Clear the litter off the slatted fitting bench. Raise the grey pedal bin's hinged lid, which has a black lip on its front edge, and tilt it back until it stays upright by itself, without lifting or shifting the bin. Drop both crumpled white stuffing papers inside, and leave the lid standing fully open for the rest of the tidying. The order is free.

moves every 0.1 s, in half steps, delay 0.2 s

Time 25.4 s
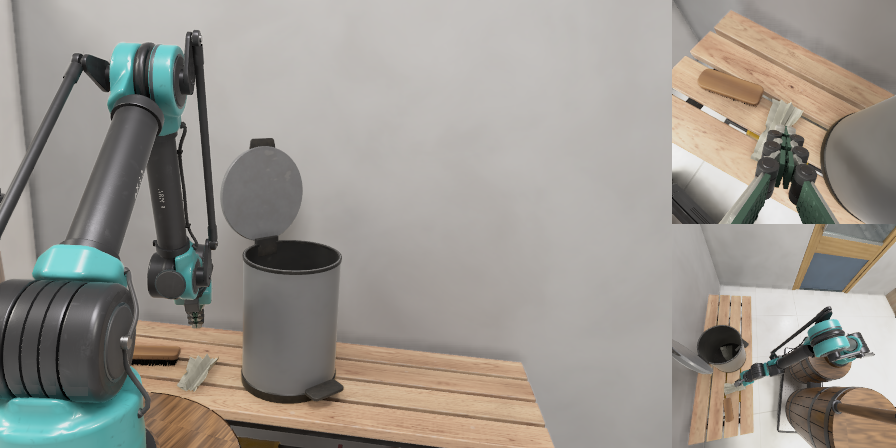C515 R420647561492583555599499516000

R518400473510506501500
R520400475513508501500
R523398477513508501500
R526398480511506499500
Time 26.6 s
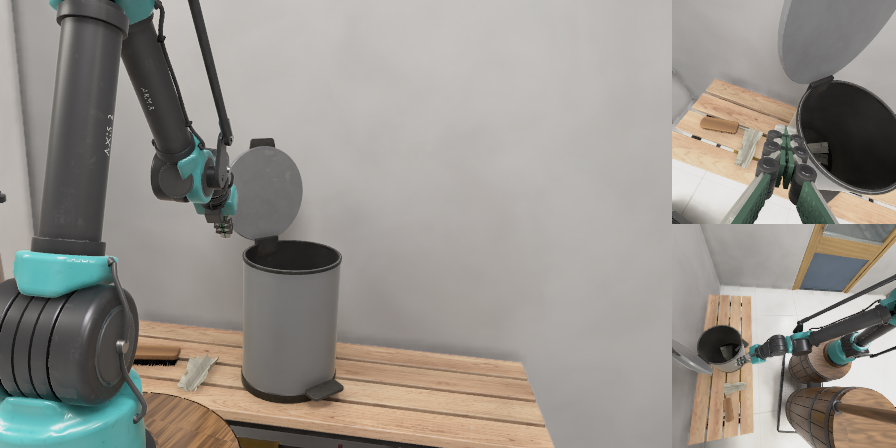C515 R442584551501569572600498501000

R588512549511508499500
R582532549511506499500
R574548547510506501500
R563562543508508499500
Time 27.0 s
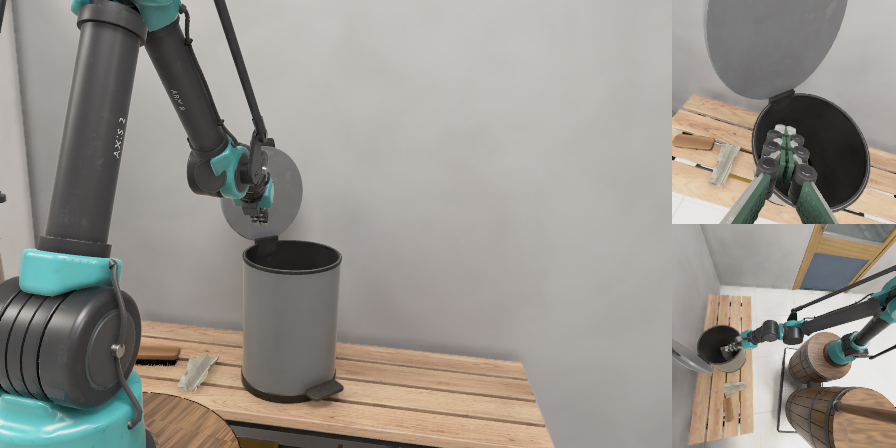C515 R462581560504563578600499496000

R546564533507506498500
R527558518
R512538508
R501514501
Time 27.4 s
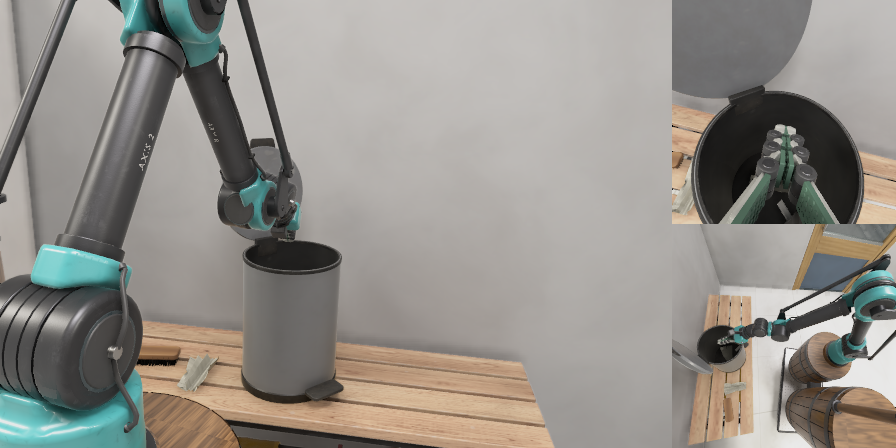C515 R476594570507557582600500492000

R499500499
hold
hold
R486476485497498500540
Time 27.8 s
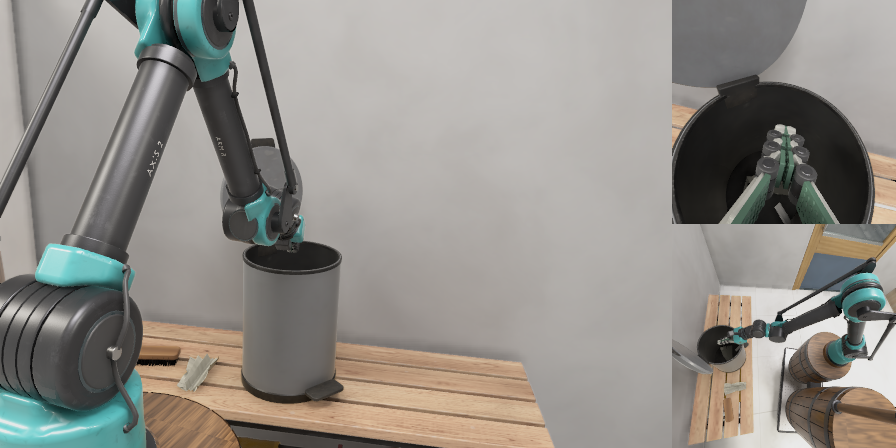C515 R478600571507557582600500491000

R471456472494498500540
R447448463493496499540
R426450463493494499540
R413460466493494499540
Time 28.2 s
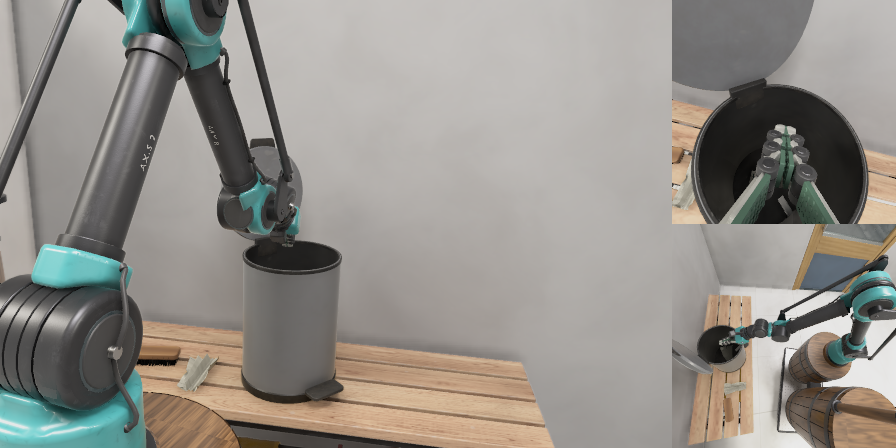C515 R471593566506560580600499493000

R405476472492496501540
R399492478492496501540
R400508483492494501540
R403526489492494501540
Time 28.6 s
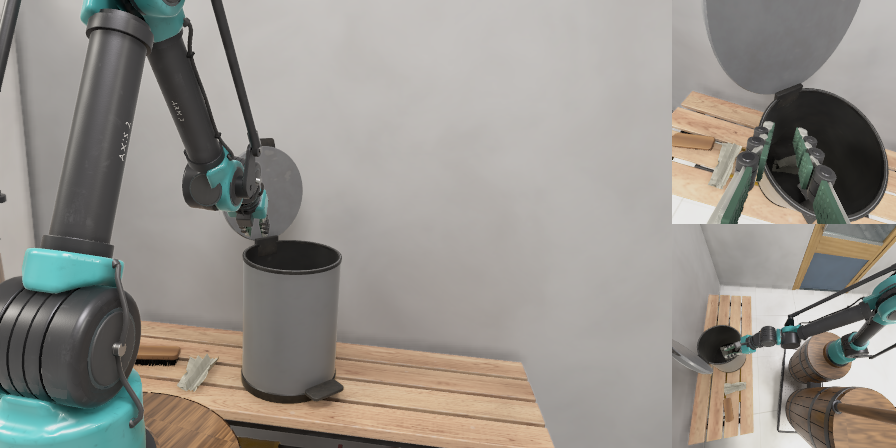C515 R453587560504565576600499496034

R407540493492494501540
R415554497492494501540
R424566502492494501532
R435578507492494501500
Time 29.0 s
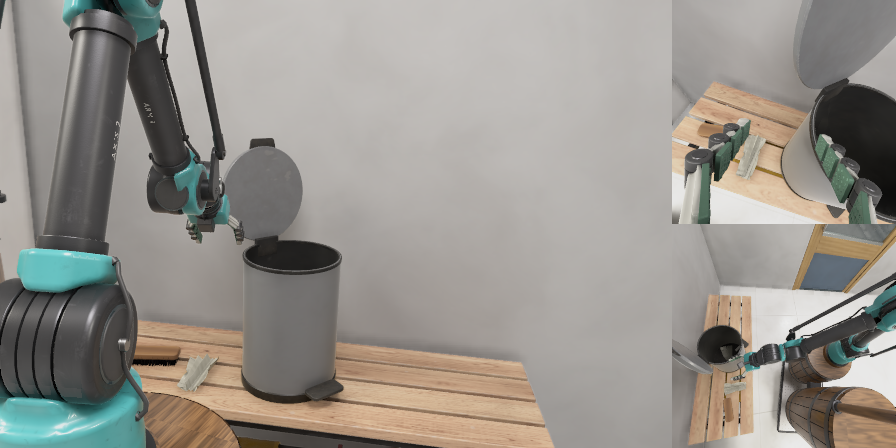C515 R433595558501570572600498500090

R447586509492494501500
R458590511492494501500
R468592512489494501500
R477594514489494501500
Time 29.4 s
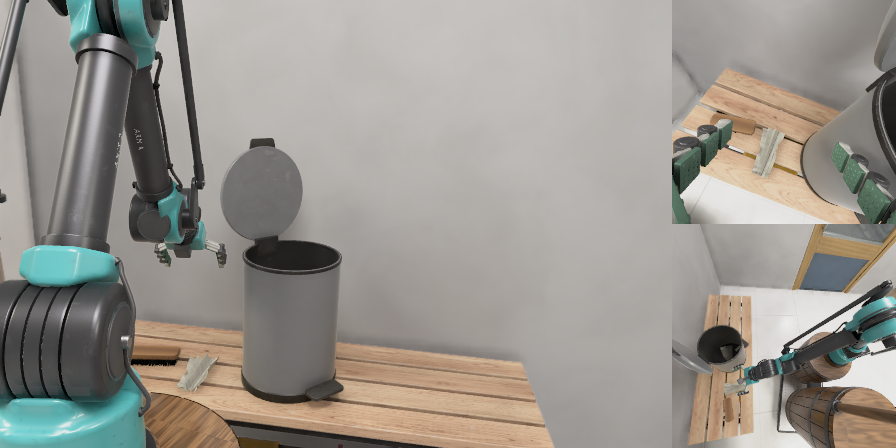C515 R419613560498573568600498504115

R485598514490494499500
R491598513490494499500
R495598514489494501500
R501596517489494501500
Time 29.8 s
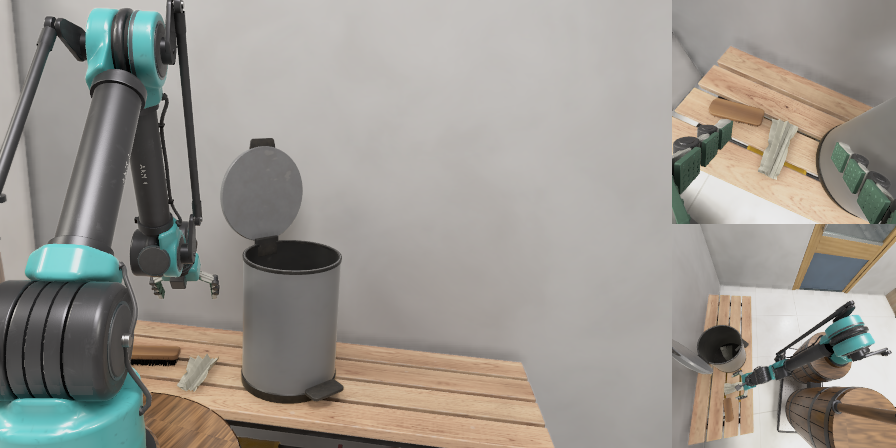C515 R415635564496578563600498509115

R508596518490496499500
R511596518490496499500
R512592516490496499500
R513576512493496499500
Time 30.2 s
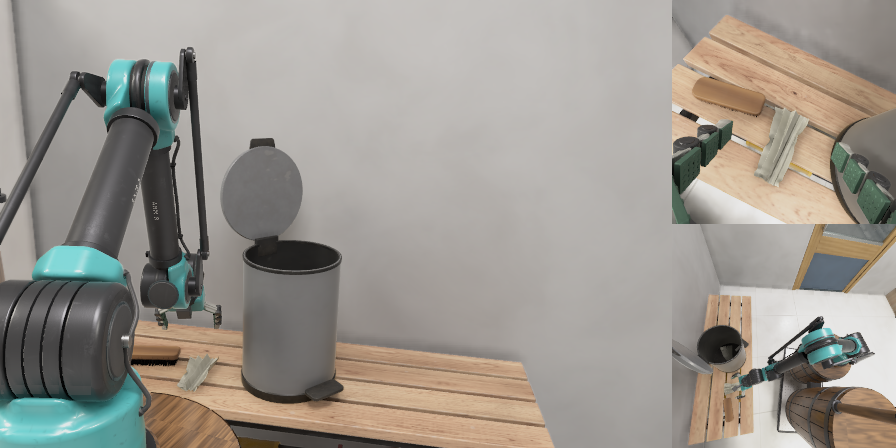C515 R416658568493582557599499513115

R510554509494496500500
R504526504
R501504501
hold
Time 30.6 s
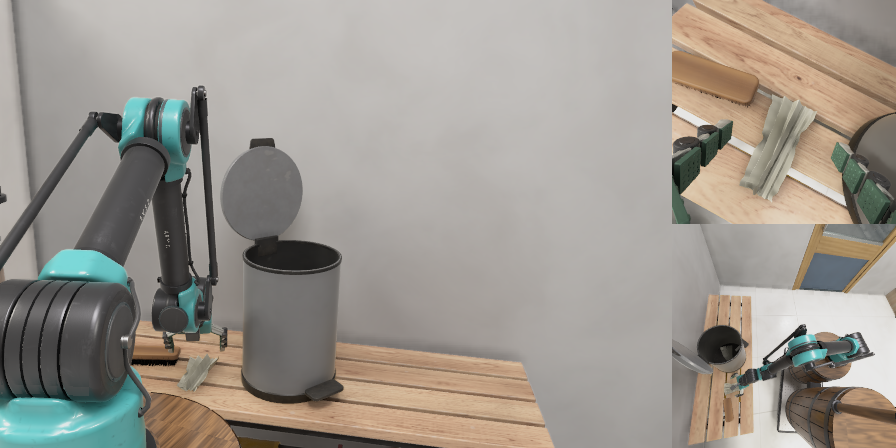C515 R418673570492585553599500516115

hold
R499524504
R498548511
R497556516
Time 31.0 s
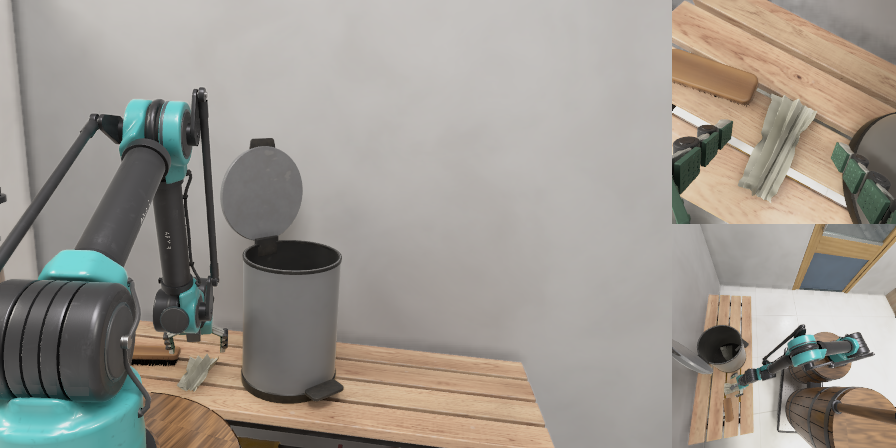C515 R418674571492585552599500516115

R497552513500500500460
R498544509500500500460
R498532506500500500460
R499514501
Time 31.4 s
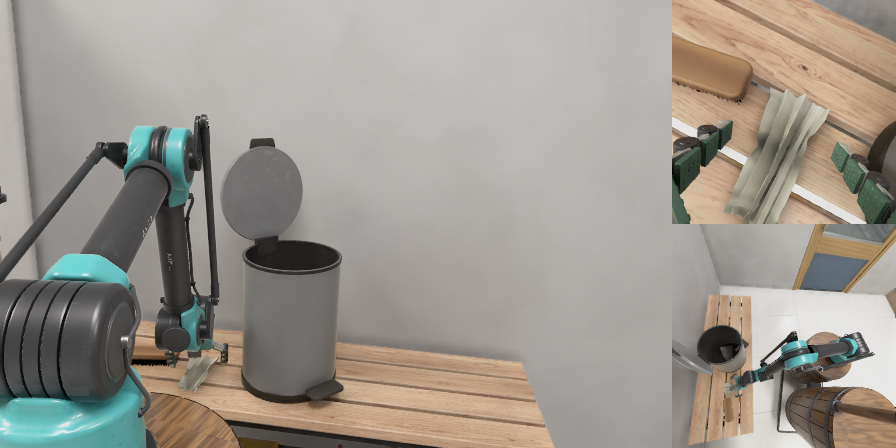C515 R418687574492585552599500516115

R501496496500500500460
R499488492500500500460
R501488490500500500490
R502488491500500500490
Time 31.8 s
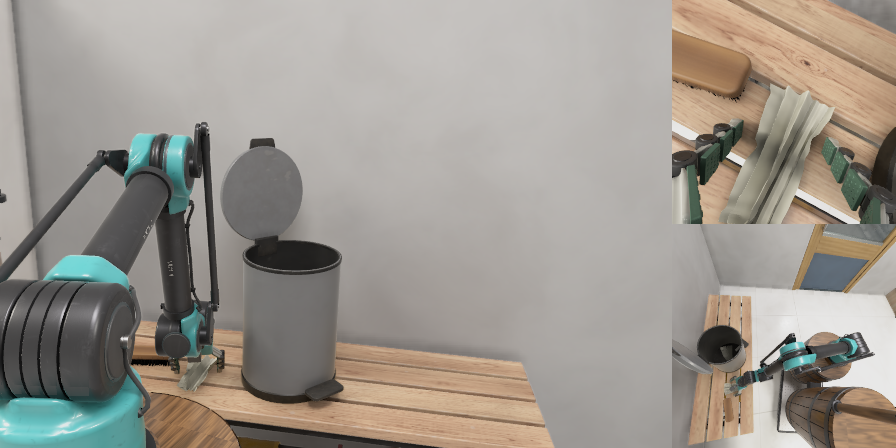C515 R418689574492585553599500516091

R501490493500500500490
R500492494500500500490
R500494497500500500460
R500496500500500500460
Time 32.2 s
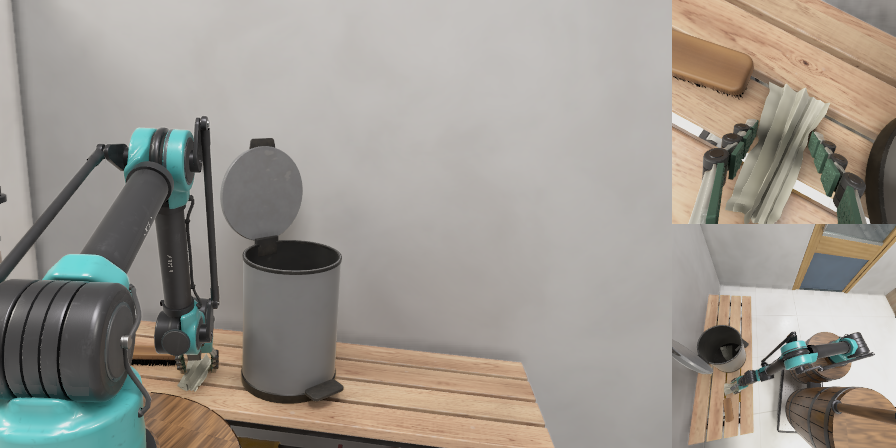C515 R418687572492585552599500516068

R500496500500500500490
R499496499500500500490
R499496499500500500490
R499498499500500500490
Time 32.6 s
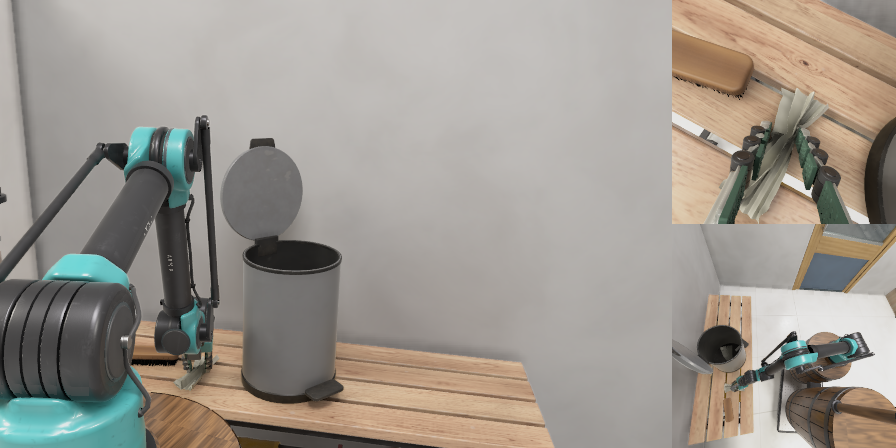C515 R418686572492585552599500516027

R500498500500500500490
R500498500500500500490
R499498499500500500490
R499496499501500499490
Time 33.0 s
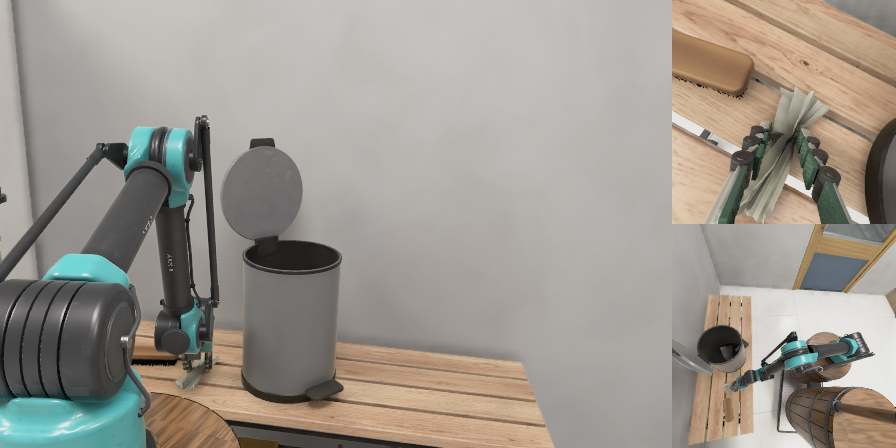C515 R418686572492585552599500516028

R500496500501500499490
R501498499500500500490
R500498497500500500490
R499498499500500500492
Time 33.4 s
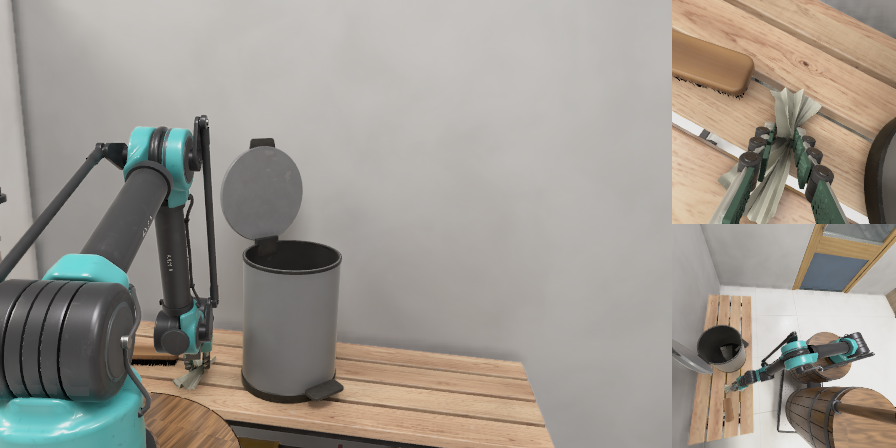C515 R418686572492585553599500516019

R500498500500500500493
R500498500500500500491
R499496499500500500490
R499496499500500500492
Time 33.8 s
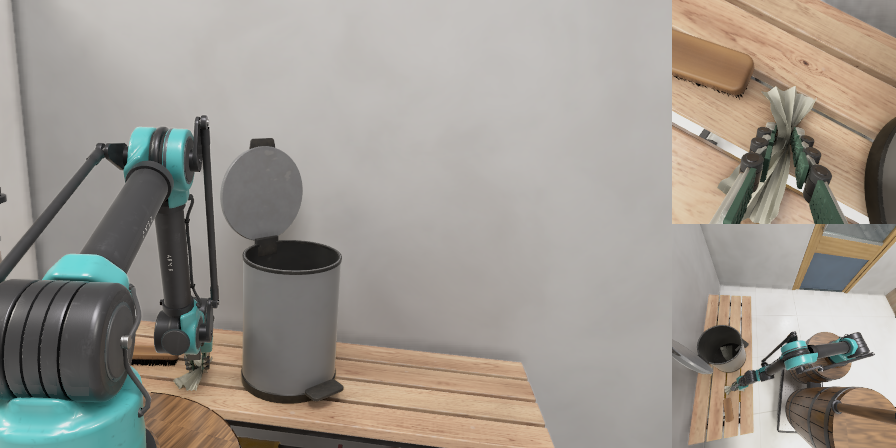C515 R418686572492585552599500516020

R500498500500500500494
R500498500500500500494
R500498500500500500494
R499496499500500500495
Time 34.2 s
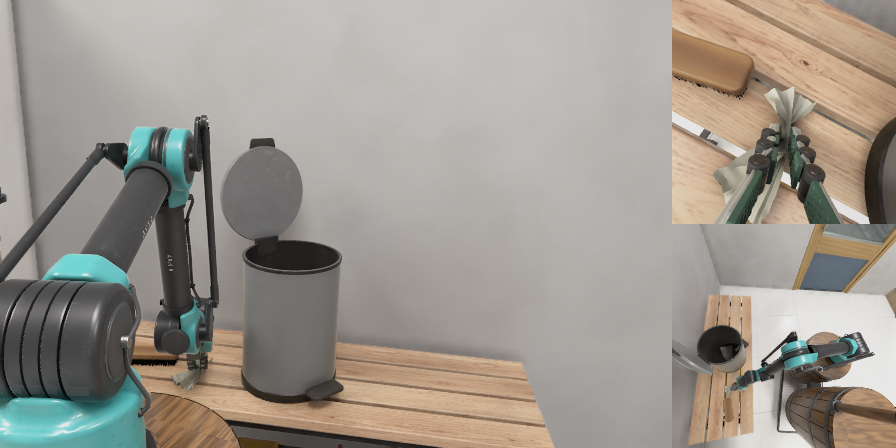C515 R418686572492585552599500516010

hold
hold
hold
hold
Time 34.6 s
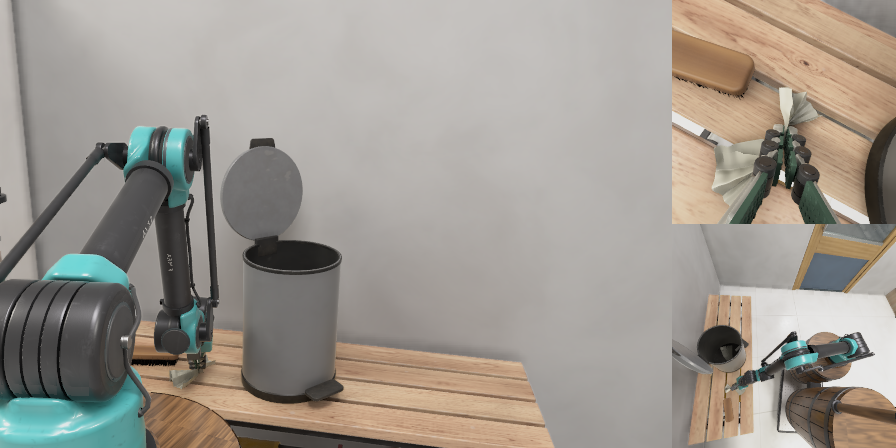C515 R418686572492585552599500516002

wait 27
R501476499
R504450496
R508426491
R512412484
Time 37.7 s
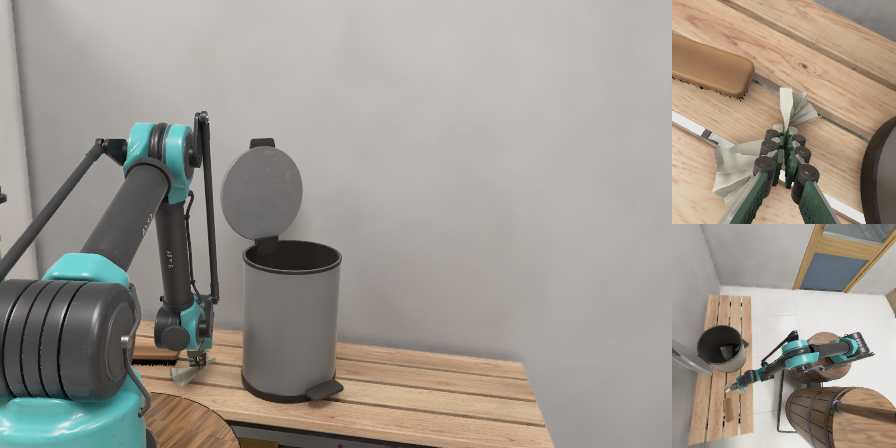C515 R418683572492585552599500516002

R514402478506502500500
R515398474508504499500
R514398469510506501500
R512400468510506501500
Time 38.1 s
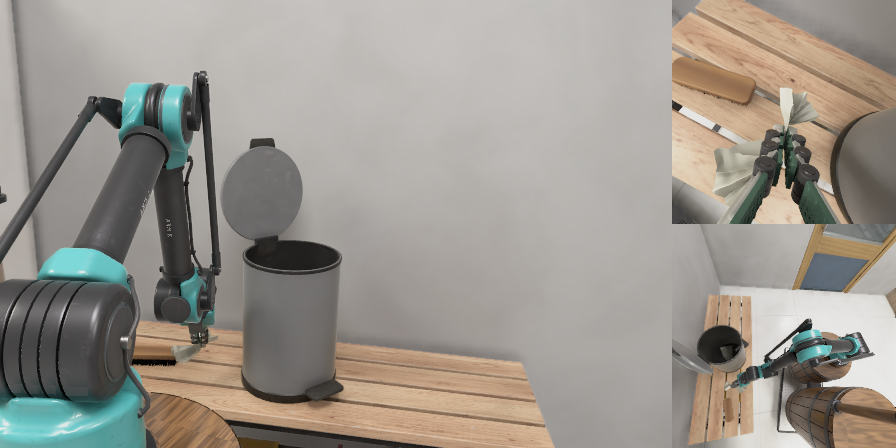C515 R421663568492584554599500515002

R512400468510506501500
R512400468510506501500
R512400468511506499500
R514398469511504499500
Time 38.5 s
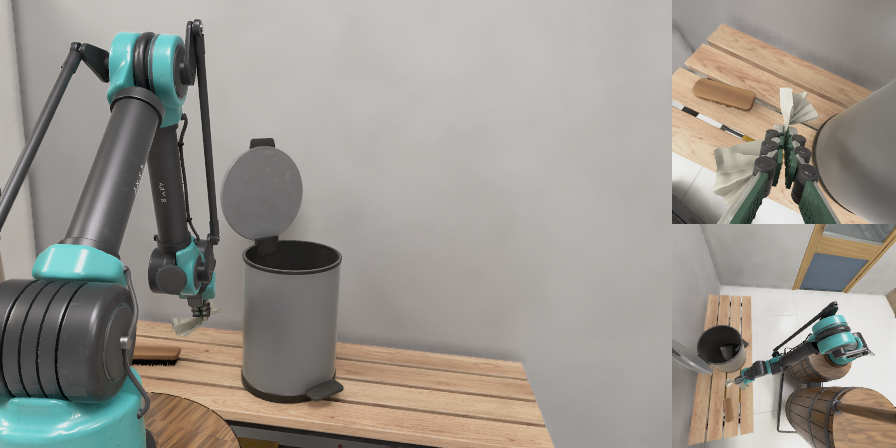C515 R424641561494580560599499510002

R515398471510504501500
R515398474510506501500
R518398476510506501500
R524398479511506499500
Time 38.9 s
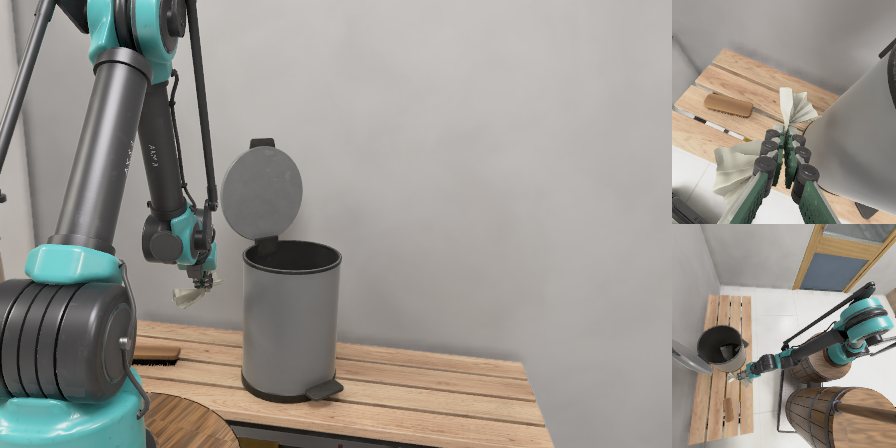C515 R427616554497576565600499506002

R532400485511506499500
R538400491511506499500
R549406498510506501500
R560414508510506501500
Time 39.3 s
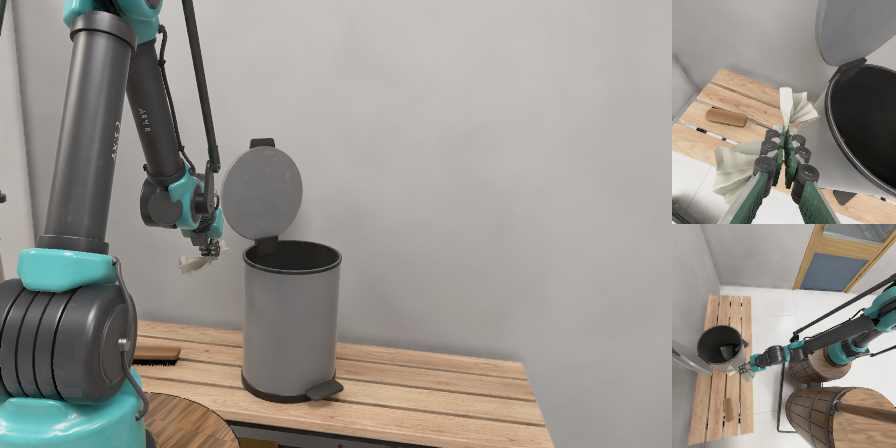C515 R433597550499572570600499502002

R572434521511506499500
R581454535513506501500
R588480546511506499500
R588502551511506499500
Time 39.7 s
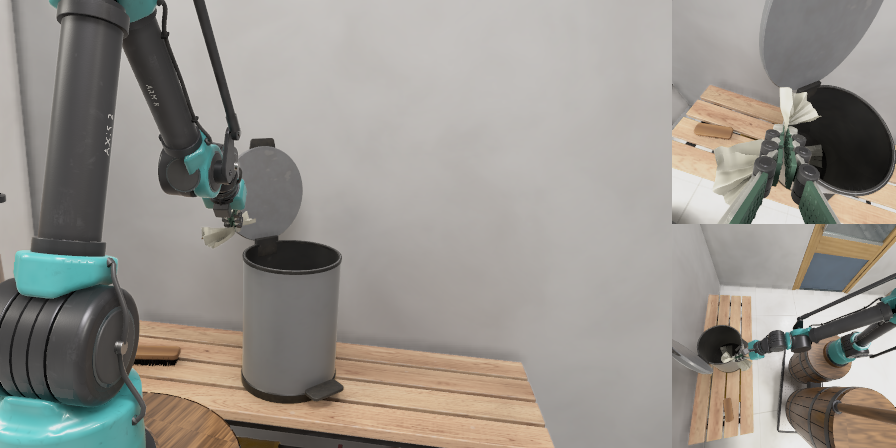C515 R447581553502567574600499498002

R584524553511506499500
R577540552508506499500
R568556547508506499500
R558564540508506499500
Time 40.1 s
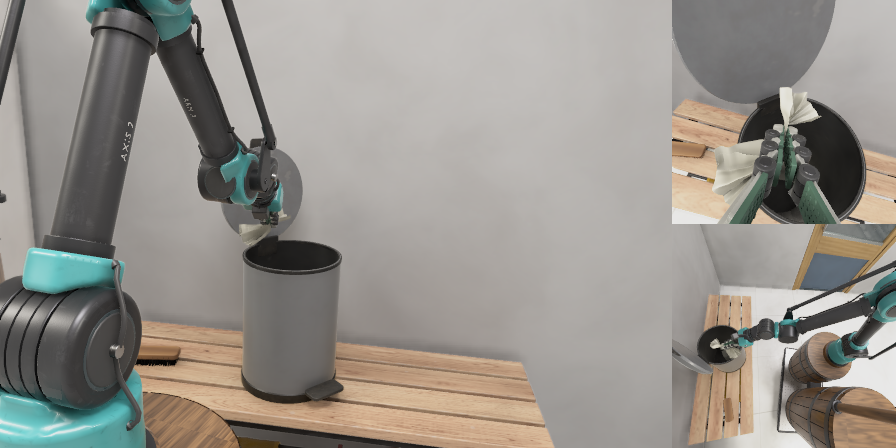C515 R467584565505561579600500494002

R537560528
R519548514
R507526504
hold
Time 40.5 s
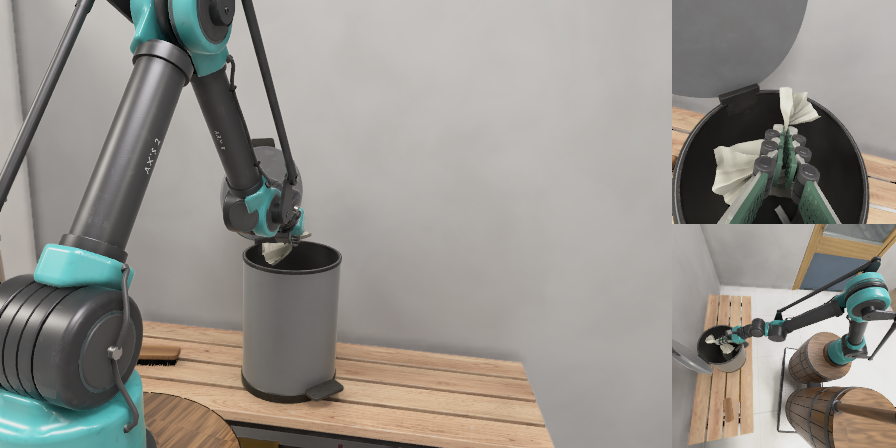C515 R478598573507557582600500492002

hold
hold
R499498499500500500540
R499498499500500500540
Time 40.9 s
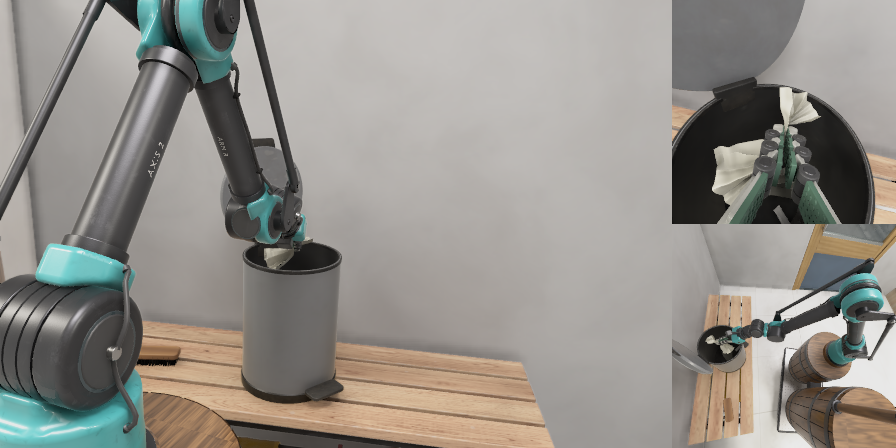C515 R478600573507557582600500491002

R499496499500500500540
R499496499500500500540
R499496499500500500540
R499498499500500500540
R499498499500500500533
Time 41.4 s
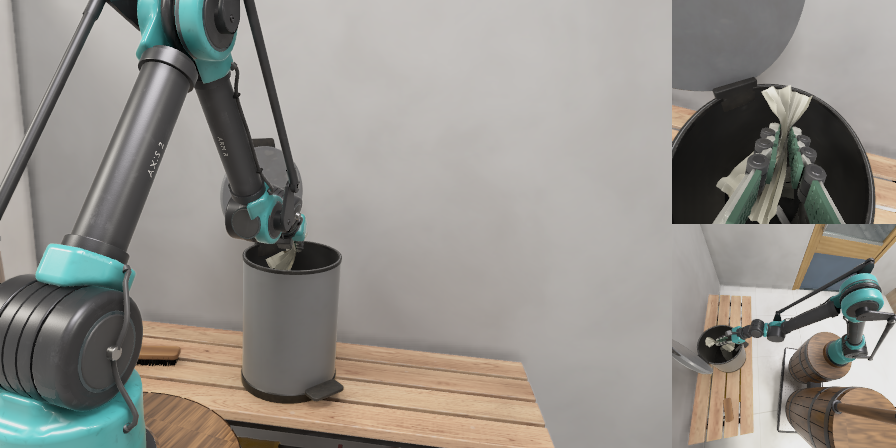C515 R478600573507558581600500491024

hold
hold
hold
R500492497501500499540
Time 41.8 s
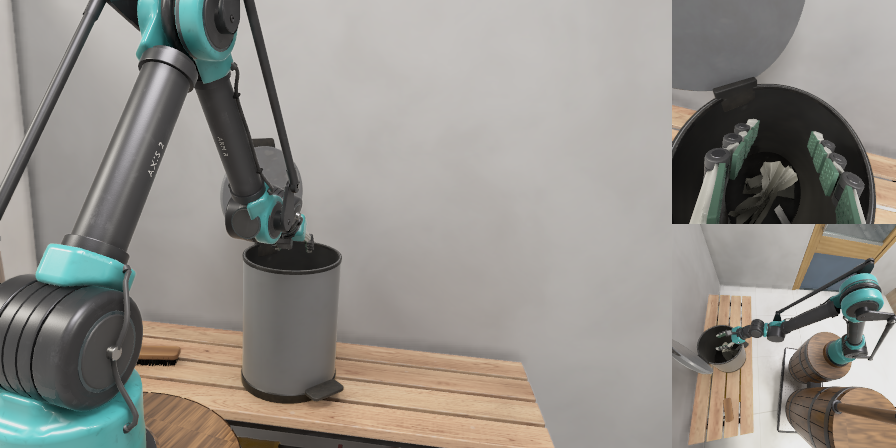C515 R478600573507558581600500491064

R498474487501500499540
R497454476500500500540
R496432465500500500536
R495418458
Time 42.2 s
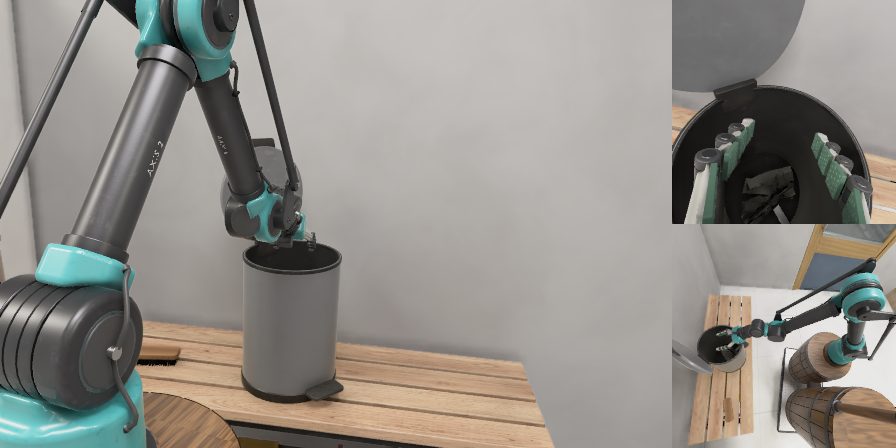C515 R478598572507557582600500491080

R494414455
R496416456
R496430465
R496450475
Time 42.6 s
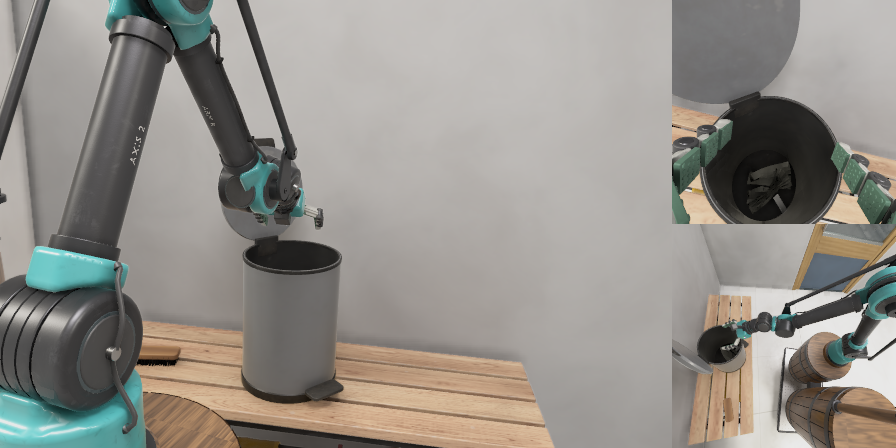C515 R477579562507558581600500491116

R498472487
hold
hold
hold
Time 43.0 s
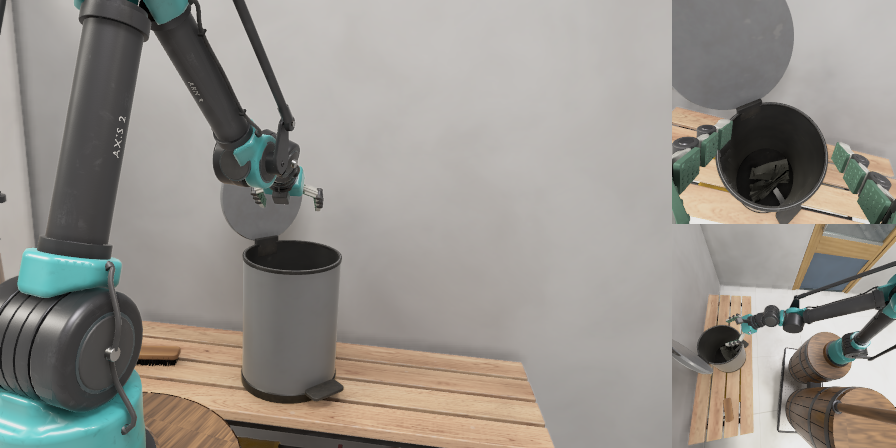C515 R477570558507558581600500491116

hold
hold
hold
hold
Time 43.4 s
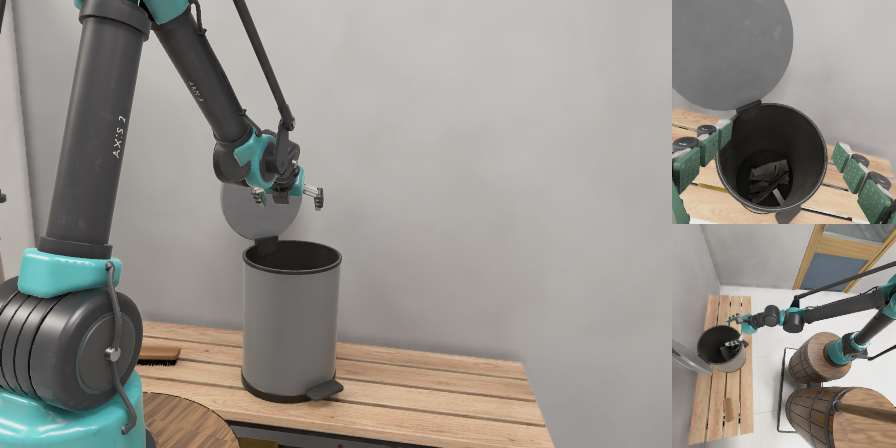C515 R477570558507557582600500491116

hold
hold
hold
hold
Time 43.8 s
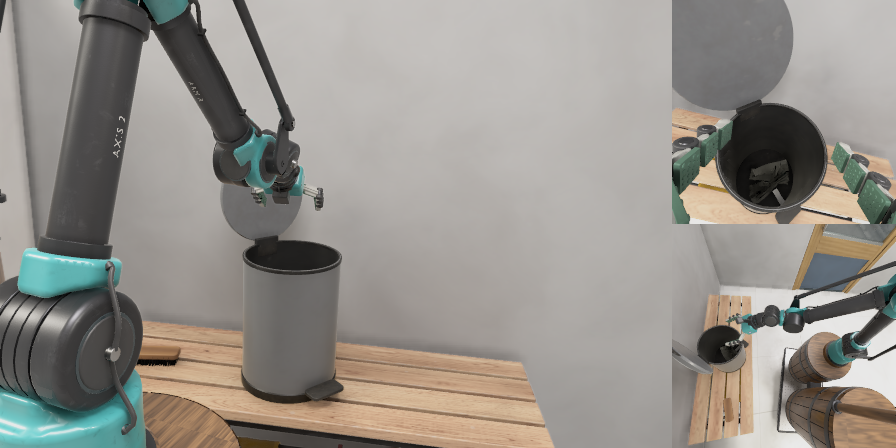C515 R477570558507557582600500491116

done
